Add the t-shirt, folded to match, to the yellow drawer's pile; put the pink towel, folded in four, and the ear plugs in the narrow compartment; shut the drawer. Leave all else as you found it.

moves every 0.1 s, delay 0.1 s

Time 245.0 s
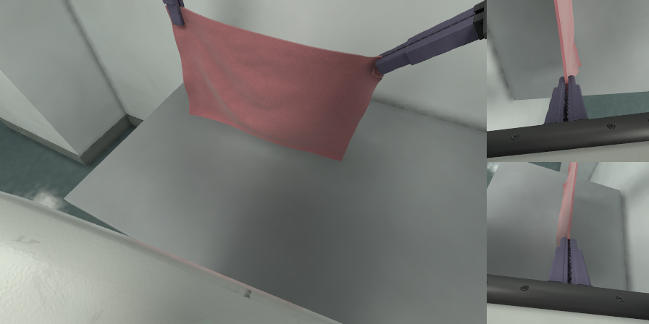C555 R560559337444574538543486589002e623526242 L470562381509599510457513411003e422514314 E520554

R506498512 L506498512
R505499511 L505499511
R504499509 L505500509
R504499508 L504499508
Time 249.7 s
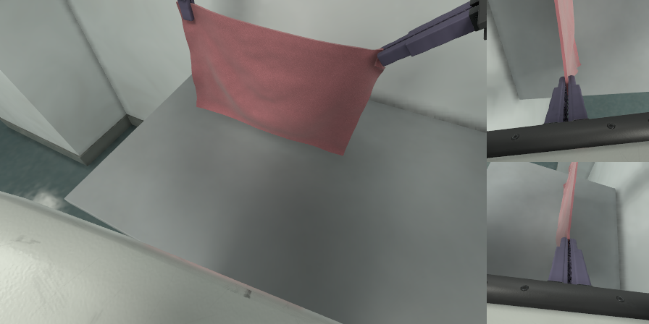C555 R562562342444573539543485589002e621528245 L473565386509599512457515411003e427515315 E520554

R495518490501500499500 L495517490
R495518490501500499500 L495518489501500499500
R495518489 L495517489e480504494
R494516487501500500500 L494516487501500499500
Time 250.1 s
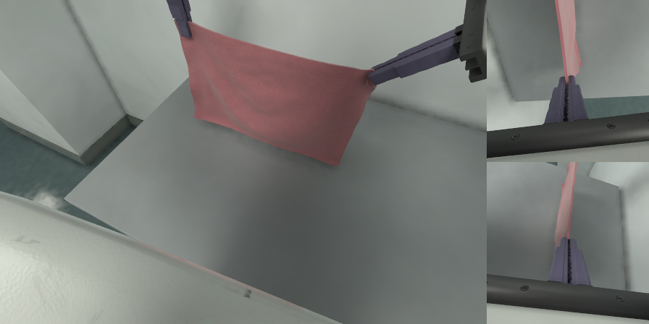C555 R560570338445573540543484589002e624530241 L470573382510599514457517411003e418518313 E520554

R493515484502500499500 L493514485
R490513480502499499500 L490513481502501499500
R489511478502499499500 L488511478502501499500
R488509475502500499500 L488509475502500498500
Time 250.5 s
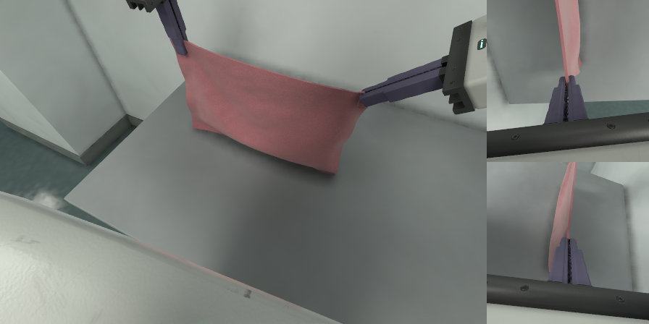C555 R556576330446573542543481588002e628532234 L467579374511598516457519412003e406521309 E520554

R487508473502500499500 L487508473502500499500
R487508472503500499500 L487508472502500499500
R487509472502500499500 L487508473502500499500
R486510472501499499500 L487510473501500499500
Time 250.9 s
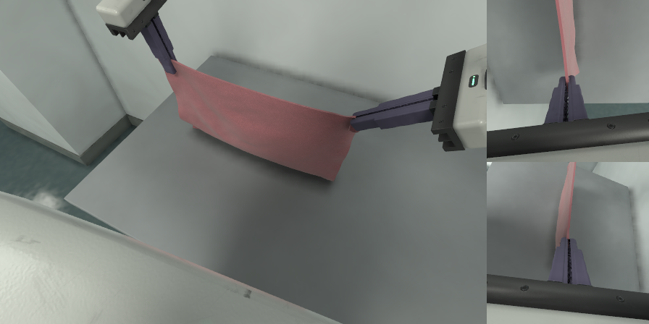C555 R551580319447572545543477587002e631533227 L461583363513597520458523412003e394524300 E520554

R486512473 L487512474e479505481
R487515474 L487514474
R488516475499500501500e502501491 L488516475498500501500
R489518476497500501500 L488519476497500501500
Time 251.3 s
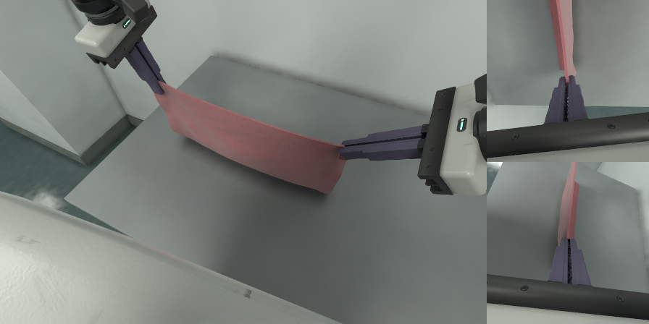C555 R545586307447572545542476587002e633534222 L456588351513597520458524413003e385528293 E520554

R489519477496500502500 L488521476496500501500
R489521477496500502500 L488522477496500502500
R489522478496500502500 L489521478496501503500
R490522480495499502500 L490521479495501503500
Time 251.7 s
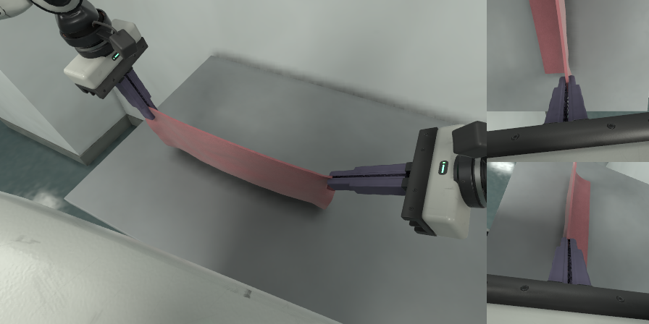C555 R540594297446573541543482588002e633537220 L451597341511598515457518411003e381531288 E520554

R491521482494499503500 L491521481494500503500
R492519483494500503500 L492520483493500503500
R494517485494500503500 L493518485494500503500
R495514489495500502500 L494513489495500502500
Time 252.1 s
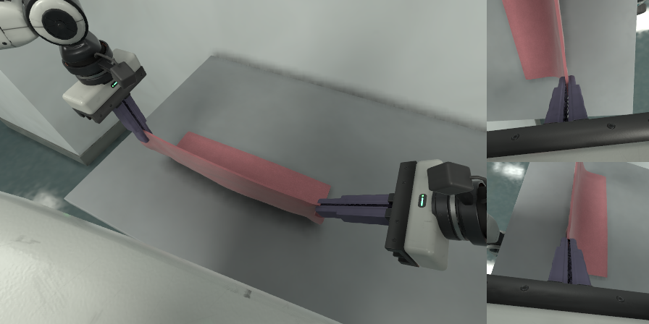C555 R536603289442574535543492590002e633541219 L447606333507600506456509410003e380533287 E520554

R497510493497500501500 L496509492497500501500
R498505496498500501500 L498506495498500501500
R499502498 L499503498
L500500500499500501500
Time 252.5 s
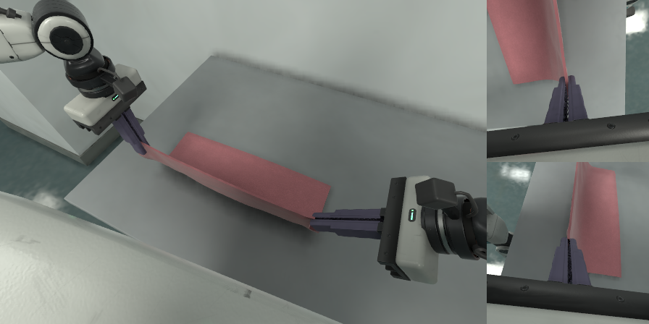C555 R535607286441574532544496590002e633542219 L445610330505600502456504410003e380534286 E520554

L500500500
hold
hold
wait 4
R501501501499500500500 L500500501499500500500
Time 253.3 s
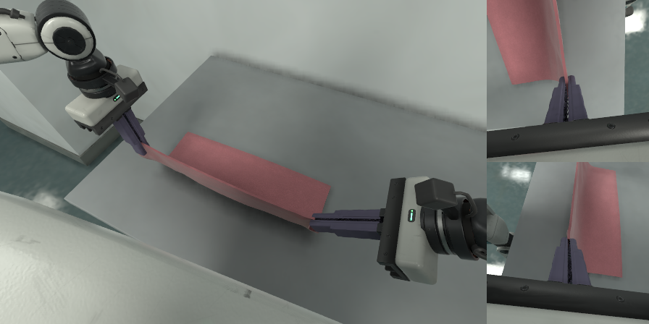C555 R535607286441574532544496590002e633542219 L445610330505600502456504410003e380534287 E520554

R502501504 L502501504
R503502507498500501500 L504502507498500501500
R505503511497500502500 L505504511497500502500
R507505515496500503500 L507505514496500502500
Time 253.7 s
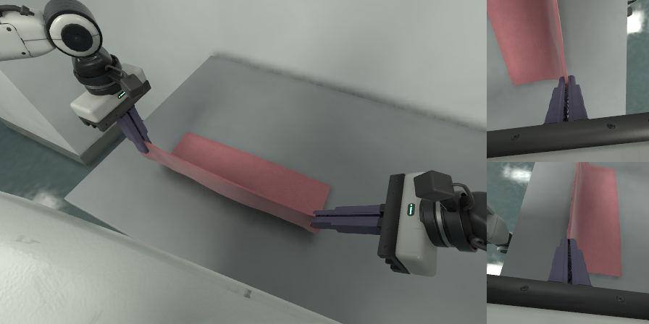C555 R536608289440574530544499590002e633542221 L447611333503600499456501410003e383533291 E520554

R509507517495500502500e497500511 L508506516495500502500e520494522
R509508519494500502500e496501514 L509507518495500503500
R510508520495500503500e496504512 L509508520495500503500
R510509520495500503500 L509509519495500503500
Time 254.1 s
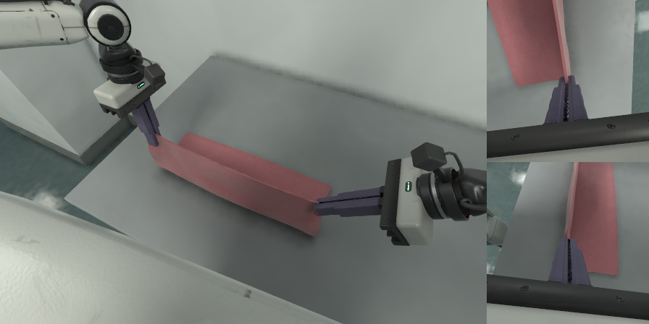C555 R540611297437574523543508590002e631544226 L450614341499600491457492410003e393531301 E520554

R510510519495501502500 L509510519495500503500
R509510519495501502500 L509510519495500502500
R509511518495500503500 L509511518495500502500
R509512517495500503500 L508512517495500503500
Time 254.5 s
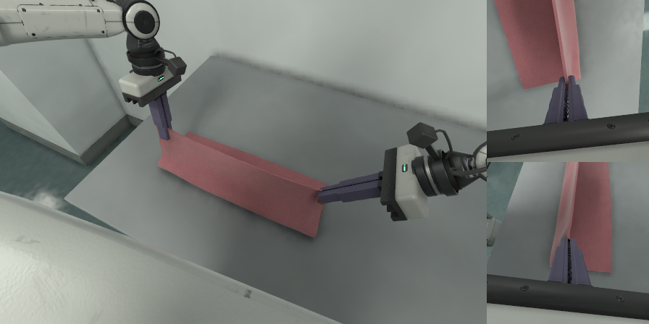C555 R544616306434573518543517589002e628548232 L454619349496598483457483411003e405533310 E520554

R508513516495500502500 L508513516495500503500
R507514515495500502500 L507514514496500503500
R506514514495501502500 L506514513496500502500
R506515512495501502500 L505514512496500502500
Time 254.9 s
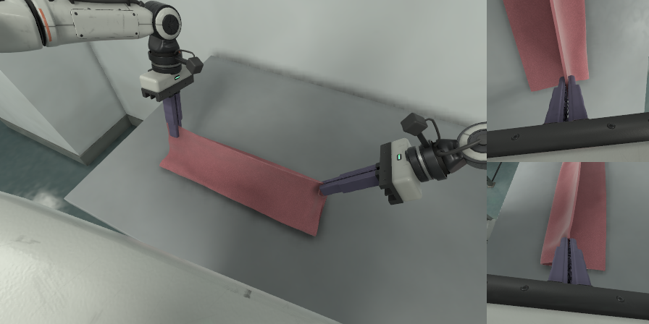C555 R547622312431572512542526587002e624552238 L458625355492597475458474413003e418537316 E520554

R506515511496500502500 L505515511496500502500
R505515510496500502500 L505515510496500503500
R504515509497500501500 L504514508497500502500
R504515508497500501500 L504514507498500502500
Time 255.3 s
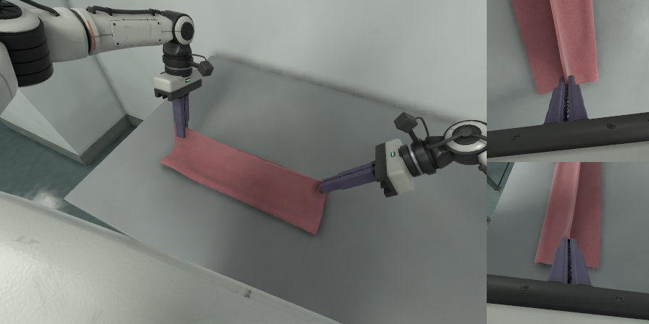C555 R550628317429570508541532585002e619557243 L460631359489595469459468415003e430543319 E520554

R503513506497500501500 L503514506498500502500
R503513505498500501500 L502513505498500501500
R502512504498501501500 L502512505498500501500
R502510504 L502510504498500501500
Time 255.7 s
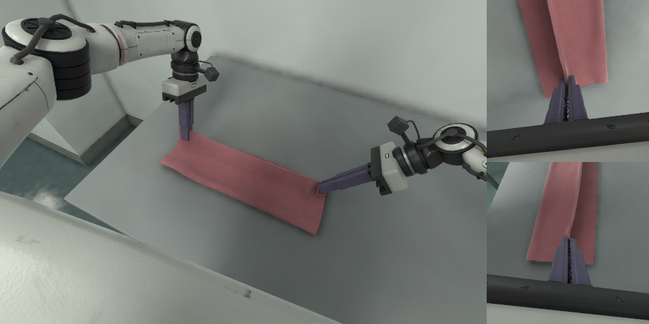C555 R551634319428569506541536584002e616561247 L461637362488593466459464416003e441550319 E520554

R501508503499500500500 L501508502
R501506502499500500500 L500505501
R501503501499500500500 L500503501500500501500
hold
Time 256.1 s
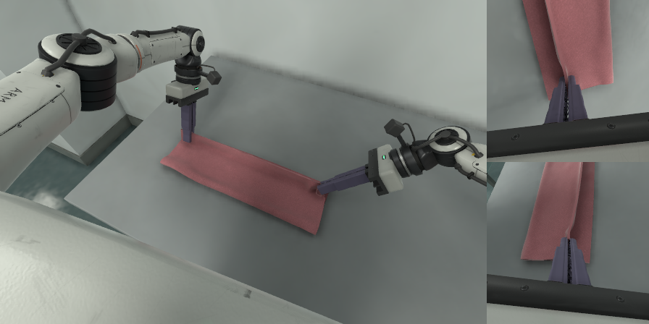C555 R551637320428569505541537583002e614563248 L461639363487593465460463416003e447553319 E520554

hold
R500500500
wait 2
L500500500
R500500500500500500510
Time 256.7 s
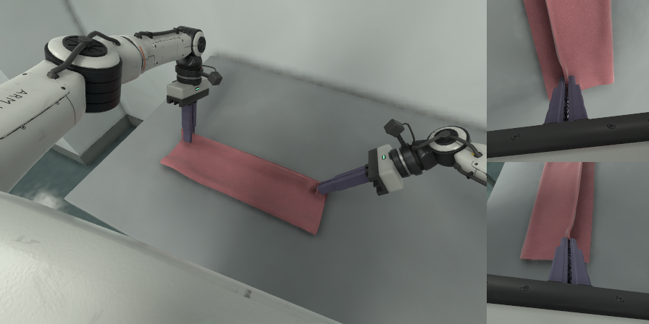C555 R551637320428569505541537583002e614563248 L461639363487593465460463416003e447553319 E520554

R500500500500500500504
R500499500500500500513 L500499500500500500513
hold
R501498500500500500521 L500497500500500500523
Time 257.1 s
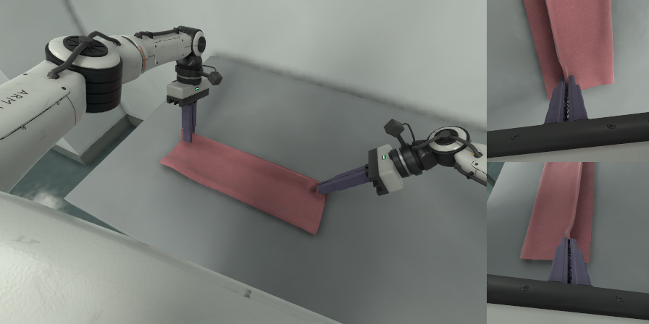C555 R551637320428569505541537584011e614562248 L461639363487593465460463416006e447553319 E520554

R502496501 L500495501501500499500
R504494501500499500520 L501493503502500499500
R506492502500499499500 L502491505504500498500
R508491503500500498500 L503489506505500497503e479481501
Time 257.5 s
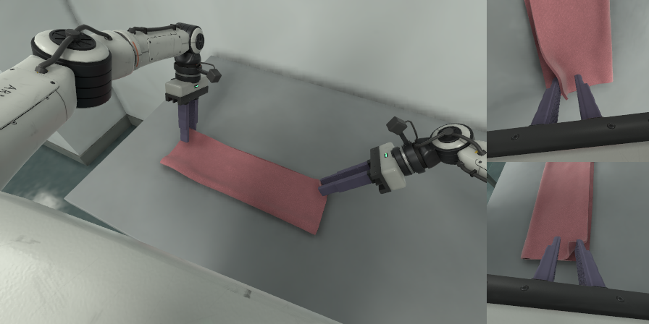C555 R553635320428569504540537584027e614561248 L462637364488594468459466415026e442550319 E520554

R510489502501499498500 L503487506506499497500e477480500
R512487500502499497504 L503486505507498497500
R514486497502498495500 L502486504507495497500
R515486493503497493504 L500487502506492498504
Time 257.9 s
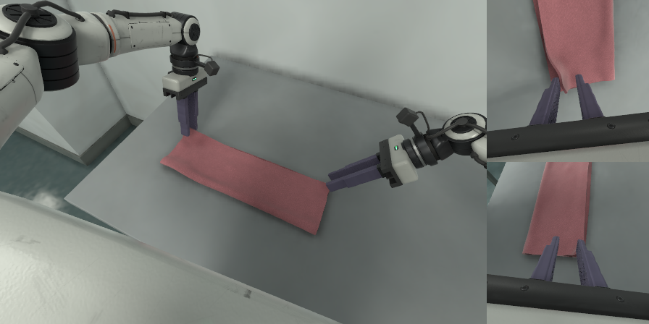C555 R558630321431572505541533585031e617556247 L463631366493597477460476412029e431542319 E520554

R516485489504496492500 L499489500506489499500
R517484485505496491504 L498491498506487499500
R518484482505495489500e516476482 L496491496505485500500
R518484481506495488504e515475481 L495491496505483500504
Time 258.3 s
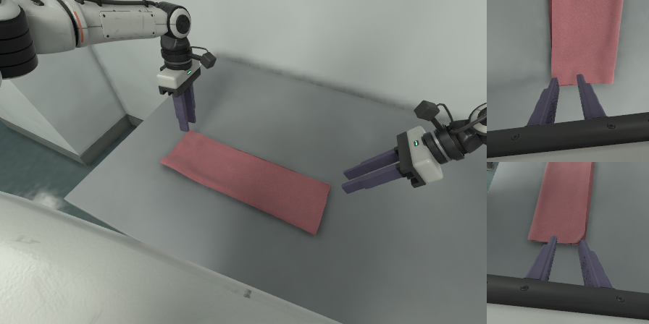C555 R565623315441581507540522589039e624548240 L462627366497599486476485404033e421537317 E520554

R519484482506495488500 L496492496505483500500
R519484481505494489504 L495492495505483500500
R519484481505494489500 L495492495505483500500
R520484480505494488503 L495492496504483500503
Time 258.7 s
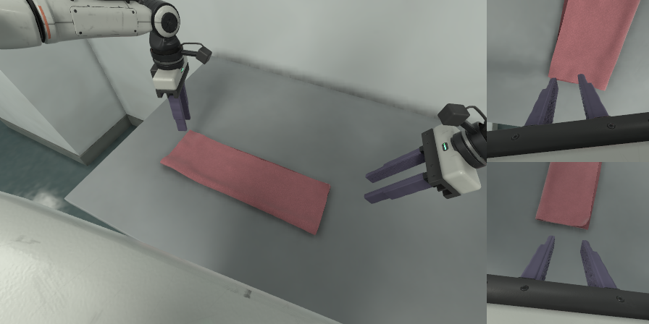C555 R573616307456589511535506594047e630539230 L460623364500600494502494400037e412534313 E520554

R522485479505494488500 L496493495503483501500
R524487479504494489503 L496494495503482501500e491492495
R527490479502493489500 L496495496502482500500
R530491478501492489503 L497496497502483500500
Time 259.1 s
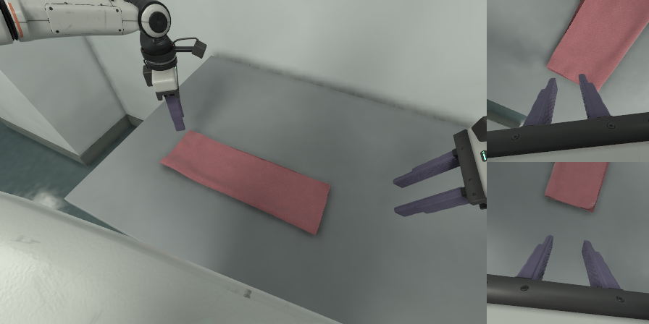C555 R583609298471595514526493596053e633535219 L458620362500600499529499404040e407531311 E520554

R532492477501492489500 L497498497501483500500
R533493476500492490504 L497498496500482500503
R534494477500492490500e502494477 L497498496499482500500
R535494477500492489503 L497498496499483500500
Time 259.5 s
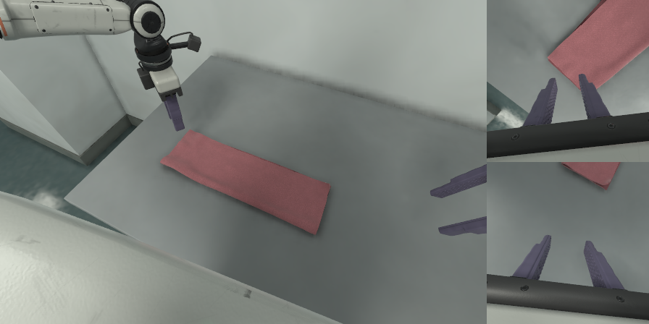C555 R598606288485598513513489599060e635533208 L457619361500600501553500415040e405530310 E520554

R535493476500492489500 L497498496500483500500
R534493476500492489503 L498498496500482500500
R534493477500492489500 L498498497500482500500e496496497
R534494478499492489503 L497499497500483500500
